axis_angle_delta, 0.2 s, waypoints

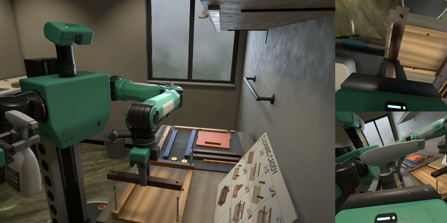R 310 -321 313, -12 99 -1, 98 12 -17, 51. L 593 -139 169, 0 0 -100, -32 95 0, 23. Base. Camera 967 -592 581, -51 80 -31, 84 54 0

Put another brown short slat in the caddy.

right position: 0.0 0.0 0.1; rotation: -0.44 0.90 0.01 0.2; gripper: 4.6
left position: -0.1 -0.3 -1.6; rotation: -0.78 -0.60 -0.17 0.1; gripper: 0.0
base: 0.0 0.0 0.0
